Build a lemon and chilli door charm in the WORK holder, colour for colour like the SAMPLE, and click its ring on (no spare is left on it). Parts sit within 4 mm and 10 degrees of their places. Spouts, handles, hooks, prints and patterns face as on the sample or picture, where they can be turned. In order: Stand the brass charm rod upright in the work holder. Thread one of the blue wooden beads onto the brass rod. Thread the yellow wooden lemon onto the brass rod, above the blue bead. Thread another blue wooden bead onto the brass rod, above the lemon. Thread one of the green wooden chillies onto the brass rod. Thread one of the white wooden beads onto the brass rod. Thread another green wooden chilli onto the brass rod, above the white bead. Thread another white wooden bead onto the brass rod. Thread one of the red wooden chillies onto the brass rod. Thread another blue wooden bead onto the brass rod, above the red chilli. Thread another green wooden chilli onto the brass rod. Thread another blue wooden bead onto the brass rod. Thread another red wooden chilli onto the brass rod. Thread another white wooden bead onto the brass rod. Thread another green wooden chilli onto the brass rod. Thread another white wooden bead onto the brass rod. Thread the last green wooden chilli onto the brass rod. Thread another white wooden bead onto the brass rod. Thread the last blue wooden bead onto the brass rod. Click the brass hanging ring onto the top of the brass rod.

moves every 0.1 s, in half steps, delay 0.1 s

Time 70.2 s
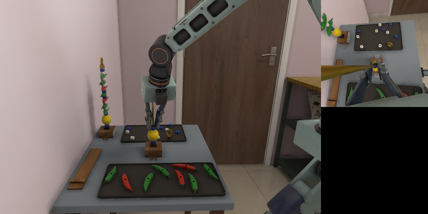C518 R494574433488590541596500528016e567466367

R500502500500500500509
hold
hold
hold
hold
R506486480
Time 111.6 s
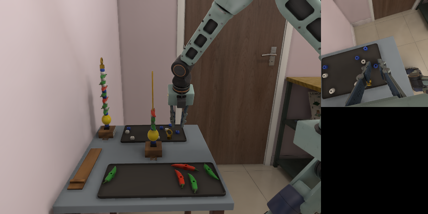C518 R518589473498591542600500503025e561467394

R498516500
R498530500
R500532500
R500522500
R502512500
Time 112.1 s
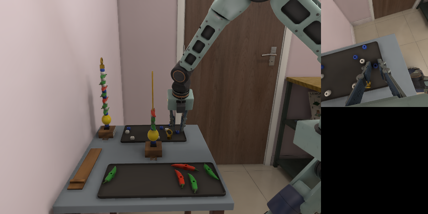C518 R518595473498590543600500503025e558470395

R500504500500500500486
R500502500
hold
R500502500
hold
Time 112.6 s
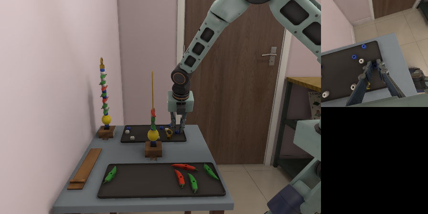C518 R518595473498590543600501503017e558471395

R500502500500500500494
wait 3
R500474500
R498444496
R490418484
R482408474
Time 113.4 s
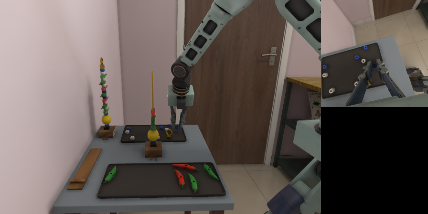C518 R517585471498591542600501503017e563465392

R478404466
R476404462
R476406460
R478406462
R478408462
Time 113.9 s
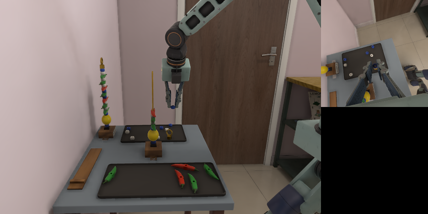C518 R512559461498591542600501503017e575455385

R476406460
R474408458
R474408458
R472412456
R468416452500502498500
